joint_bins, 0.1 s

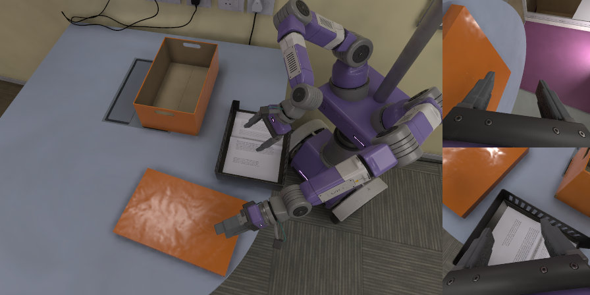R joints 14 49 59 100 85 -81 76, 556 -74 938, 55 -26 -80, -12 -97 22, 81. L joints 4 62 5 58 -48 -8 -71, 809 129 909, 91 -25 -34, 33 -9 94, 72. Torso joints 106. Camera 926 325 1769, -26 -44 -86, -84 54 -2

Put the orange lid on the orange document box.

127 129 126 129 123 132 122 213 140 138 156 115 106 136 127 194 128
